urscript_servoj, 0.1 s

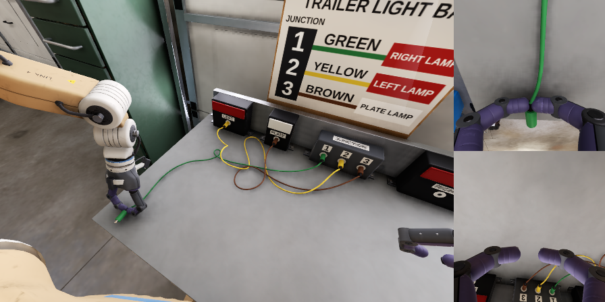R joints 131 37 -86 143 -83 30 109, 283 -221 181, 17 0 -99, 0 100 0, 20, tips 0 -18 130, 0 18 130. L joints 120 53 -136 124 -71 20 -118, 223 368 5, -37 0 -93, -1 -100 1, 1, tips 0 10 128, 0 -7 128. Torso joints 408. Base. Head 21 45. Camera 106 30 479, 66 25 -71, 36 -93 0
servoj([2.2897, 0.6407, -1.4953, 2.5027, -1.4560, 0.5317, 1.9068]) # right
rq_move(216) # right
set_thumb([0.000, -0.018, 0.130]) # right
set_index([0.000, 0.018, 0.130]) # right
servoj([2.0913, 0.9233, -2.3806, 2.1569, -1.2375, 0.3470, -2.0588]) # left
rq_move(253) # left
set_thumb([0.000, 0.010, 0.128]) # left
set_index([0.000, -0.007, 0.128]) # left
set_torso([0.408])
set_base([0.000, 0.000, 0.0000])
set_head([0.3635, 0.7878])

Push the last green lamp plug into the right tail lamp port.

rq_move(215) # right
servoj([2.1660, 0.9376, -2.3586, 2.1853, -1.2916, 0.4130, -2.0518]) # left
rq_move(255) # left
set_thumb([0.000, 0.003, 0.125]) # left
set_index([0.000, 0.003, 0.124]) # left
set_base([0.000, 0.000, -0.0002])
